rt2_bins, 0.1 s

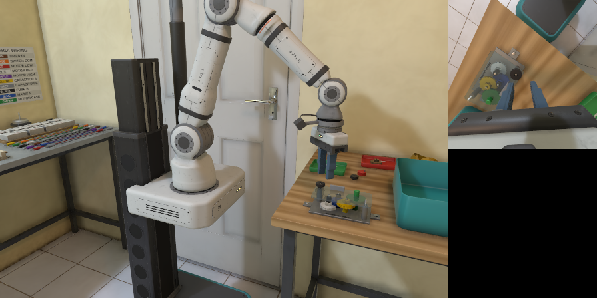R 471 45 907, -1 0 -100, -66 75 1, 31. Base. Camera 593 -821 1236, -44 85 -29, 89 45 -2

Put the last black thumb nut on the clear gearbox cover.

0 133 143 128 129 128 168 182 128 128 128
